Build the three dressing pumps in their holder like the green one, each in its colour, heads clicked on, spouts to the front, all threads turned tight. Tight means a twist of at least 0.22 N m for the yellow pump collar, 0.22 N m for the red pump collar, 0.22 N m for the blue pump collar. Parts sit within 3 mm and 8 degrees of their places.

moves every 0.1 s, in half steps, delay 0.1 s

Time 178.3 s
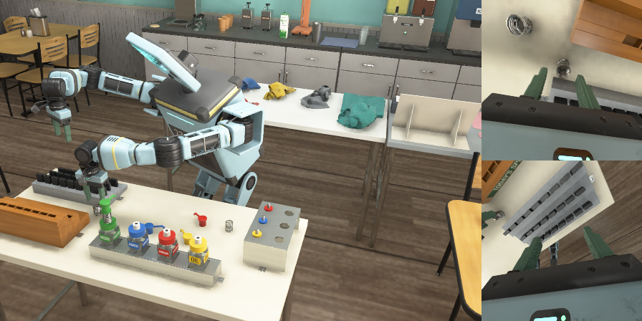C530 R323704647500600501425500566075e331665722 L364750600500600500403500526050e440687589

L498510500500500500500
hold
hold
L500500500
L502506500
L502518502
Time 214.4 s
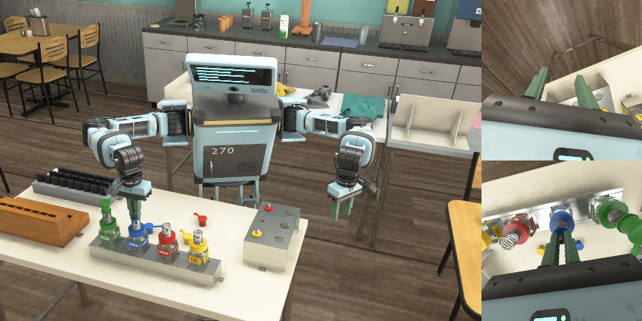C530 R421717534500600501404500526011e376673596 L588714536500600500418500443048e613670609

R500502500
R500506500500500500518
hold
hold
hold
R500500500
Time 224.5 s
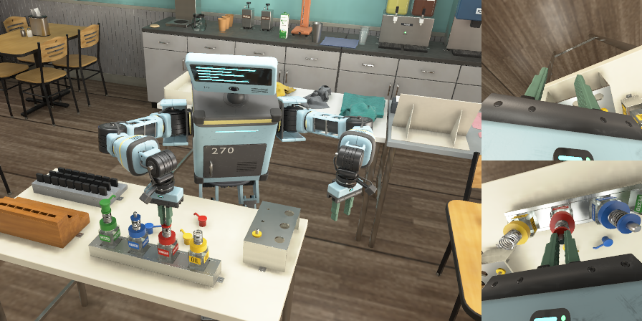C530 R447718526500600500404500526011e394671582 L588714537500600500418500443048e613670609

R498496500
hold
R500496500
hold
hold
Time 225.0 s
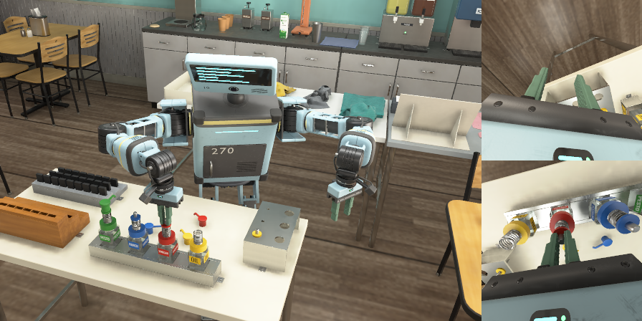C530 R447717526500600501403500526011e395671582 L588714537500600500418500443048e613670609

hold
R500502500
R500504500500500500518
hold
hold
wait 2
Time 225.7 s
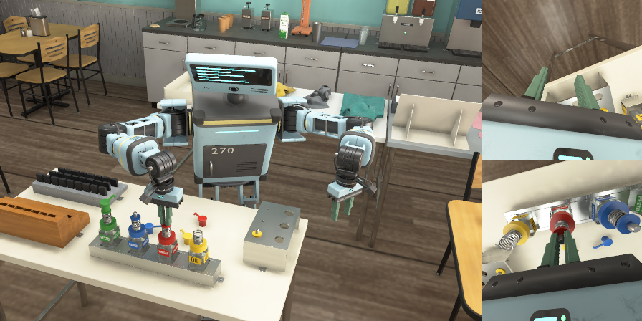C530 R447717526500600501404500526011e395671582 L588714537500600500418500443048e613670609

hold
hold
hold
R500498500
R500486500
R502468500500500500503
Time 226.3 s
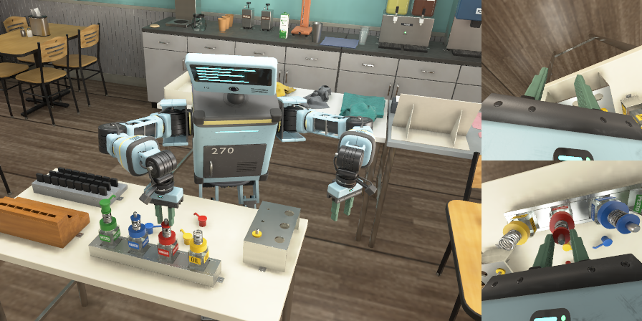C530 R447717526500600501404500526029e395671582 L588714537500600500418500443048e613670609

R508446503
R518434504e520464499
R541448509
R565474514
R582506519
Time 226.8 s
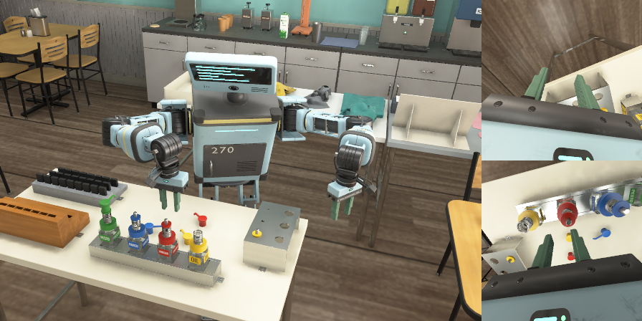C530 R456704528500600501403500526032e401664580 L588714537500600500418500443048e613670609

R594524520e551502478
R600534521e557500479
R600536523
R602534523
R600536523
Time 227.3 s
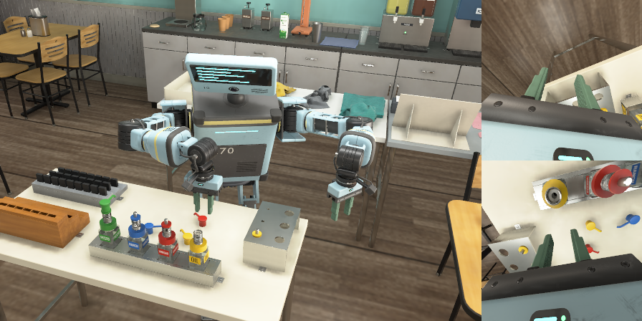C530 R480711534500600501404499526032e414665576 L588714537500600500418500443048e614670609

R600534521
R598534521e578512488
R598536521e584508493
R596536522
R588540519
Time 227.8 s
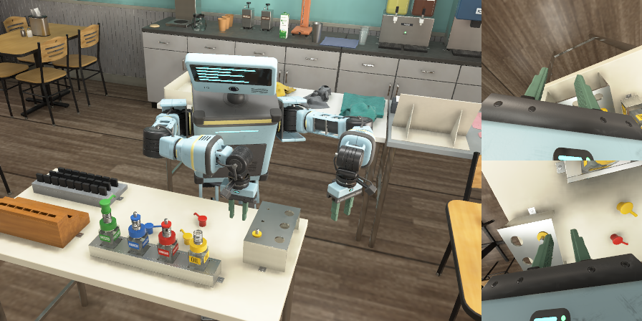C530 R507721540500600501404499526032e435668572 L588714537500600500418500443048e613670609

R575540516
R547538510
R520532505
R506518503
R500506500
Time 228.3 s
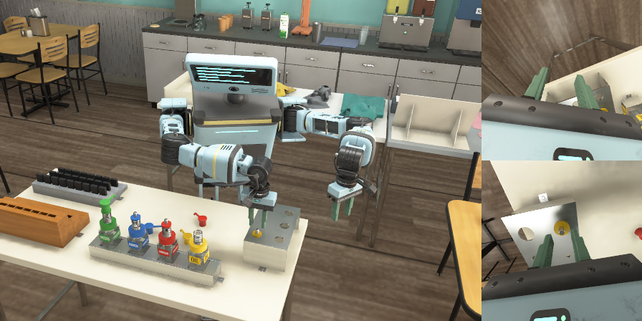C530 R521731543500600501404499527032e450675572 L588714536500600500417500443048e613670609

R500500500
hold
R500502500
R500510500
R500520500
R500524500
R500524500e500506500
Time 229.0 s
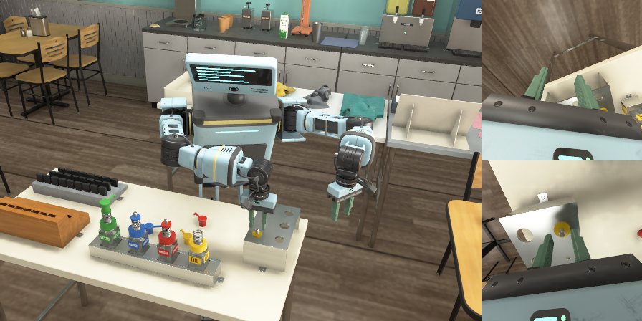C530 R521733543500600501404500526032e450676572 L588714537500600500418500443048e613670609

R500522500
R500516500
R498510500
R500502500
hold
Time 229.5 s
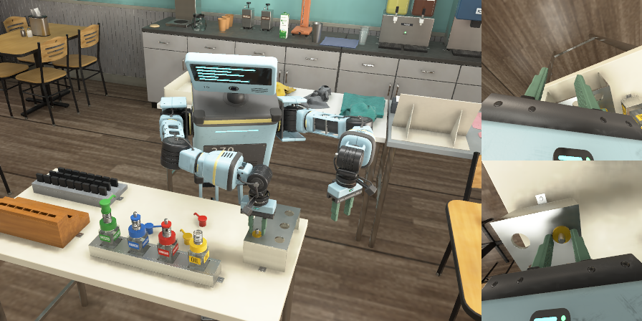C530 R521738543500600501404500526032e450678571 L588714536500600500418500443048e613670609

R500500500500498500475
hold
hold
hold
hold
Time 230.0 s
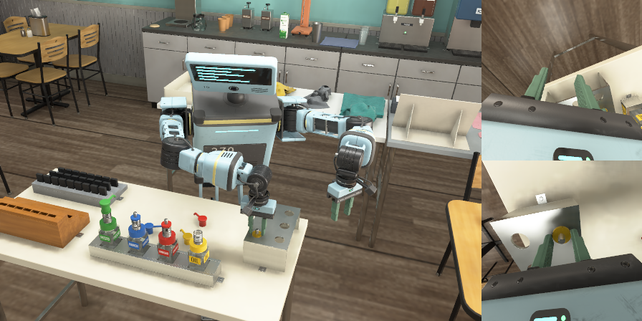C530 R521738543500600501403500526022e450678571 L588714537500600500418500443048e613670609

hold
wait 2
R500498500
R500486500500500500504
R500468500
R500440500
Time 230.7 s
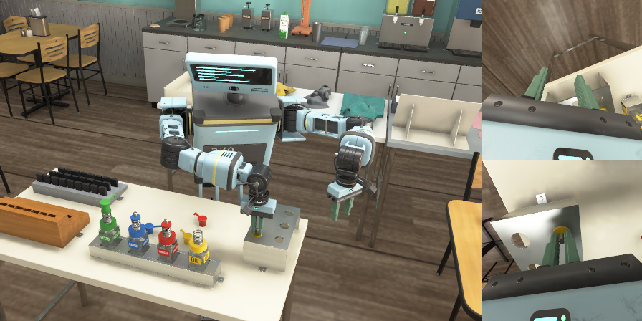C530 R521736543500600501403500526011e450676572 L588714536500600500418500443048e613670609

R500416500
R492410497e499448510
R481416490
R457432476
R434444465
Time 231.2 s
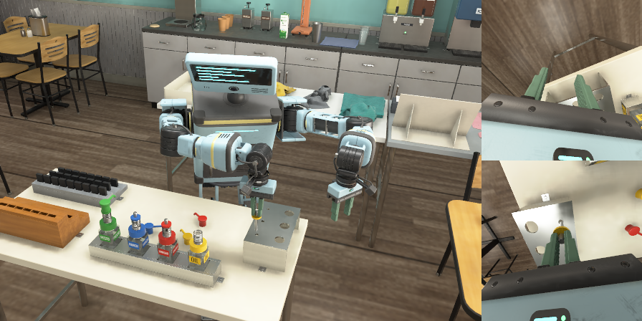C530 R518714541500600501403500525011e447665573 L588714537500600500418500443048e613670609

R419450459500502500500
R415450459
R415450457
R417452457e461476507
R419452457
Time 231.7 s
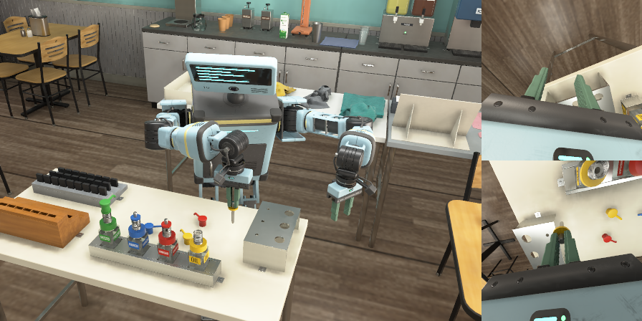C530 R498702531500600501403500526011e435662574 L588714537500600500418500443048e613670609

R419454459
R422474462
R432502465
R451538476
R472560484
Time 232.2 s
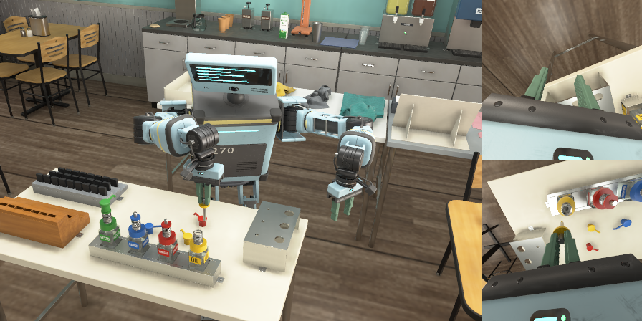C530 R477693520501600501403500526011e427659575 L588714537500600500418500443048e613670609

R489556493e480520497
R498538498
R502516502
R502504500
hold
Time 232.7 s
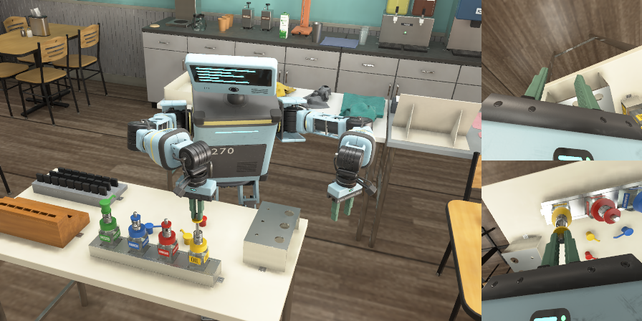C530 R473705518500600501403500526011e422664574 L588714537500600500418500443048e614671609

hold
R500508500
R500514502
R500518502
R500520500
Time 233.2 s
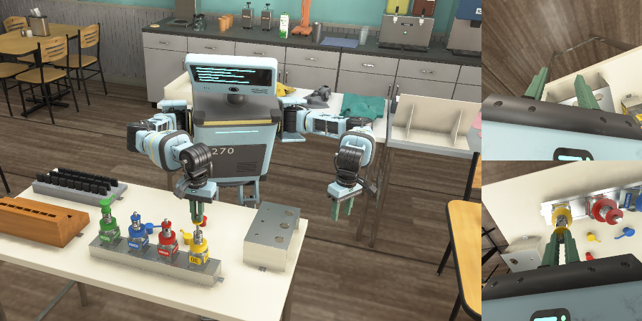C530 R473708518500600501403500526011e421666574 L588714537500600500418500443048e614671609

R498528500
R500540500
R500554500
R498554498
R498544498
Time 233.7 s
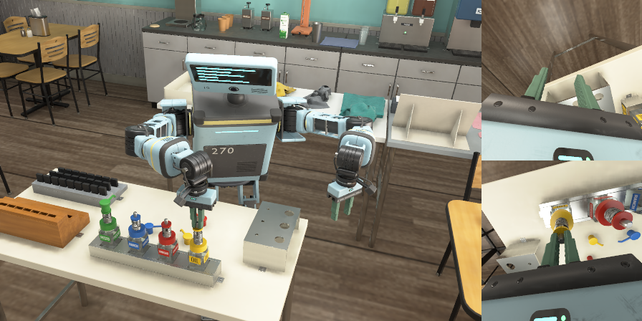C530 R473715519500600500403500526011e420669573 L588714537500600500418500443048e614671609

R498532500
hold
R498520500
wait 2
R498512500
R498506500
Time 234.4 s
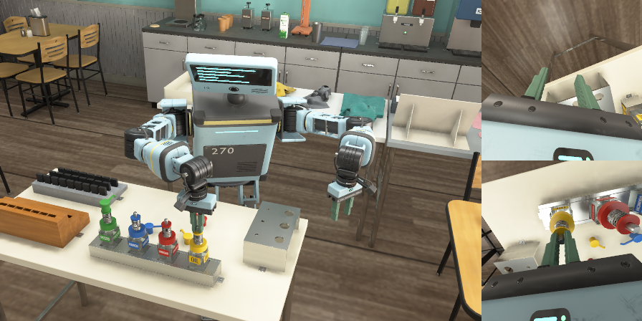C530 R473718518501600500403500526011e419671573 L588714537500600500418500443048e614671609

R498500500
R498496500
hold
R500496500
hold
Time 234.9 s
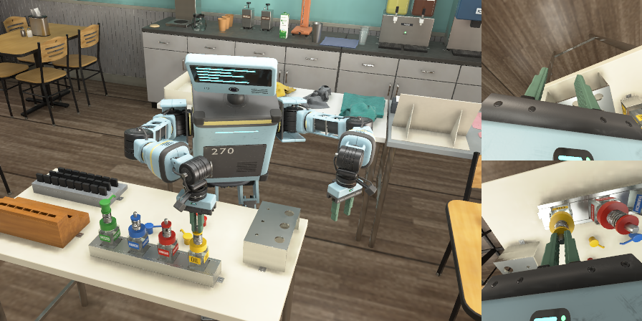C530 R473717518501600501403500526011e419671573 L588714536500600500418500443048e614671609

hold
hold
R500502500
R500504500500500500518
hold
hold
